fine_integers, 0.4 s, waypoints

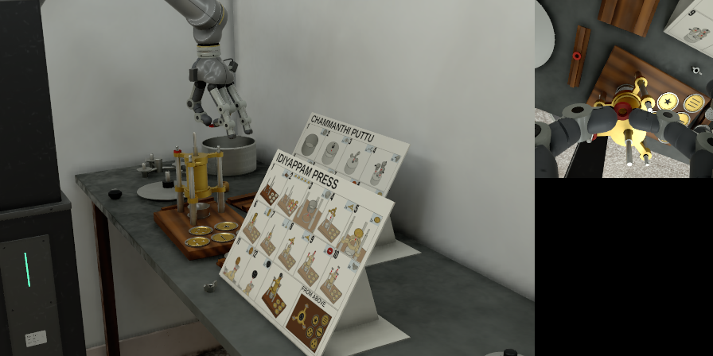R -53 -508 1033, 0 -1 -100, -92 -39 0, 11, tips 0 -19 158, 30 95 177, 0 15 160, -30 95 176. Base. Camera -1775 181 1437, 86 -42 -29, -45 -89 -3
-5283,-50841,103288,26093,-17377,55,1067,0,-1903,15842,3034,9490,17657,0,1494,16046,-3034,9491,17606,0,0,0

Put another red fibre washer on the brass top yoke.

-9721,-50393,101523,25013,-19043,-43,0,0,-1451,15620,3034,9478,17666,0,932,15769,-3034,9464,17618,18,0,2
